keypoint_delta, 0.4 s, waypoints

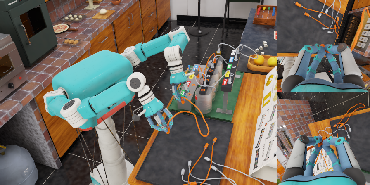R 21 762 786, 45 80 -40, 7 42 91, 5, tips 0 -14 121, 5 0 116, 0 4 116, -13 0 121. L 116 825 1043, 12 88 -46, 61 -43 -66, 2, tips 0 12 121, 6 0 118, 0 -3 118, -14 0 123. Base. Camera 1138, -7 59 80, 99 11 0

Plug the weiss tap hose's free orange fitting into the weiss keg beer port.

R502481491494502499495498489t500531474i470500468m500471469r540500458 L502509499500504508506500502t500477484i474500478m500523479r537501468
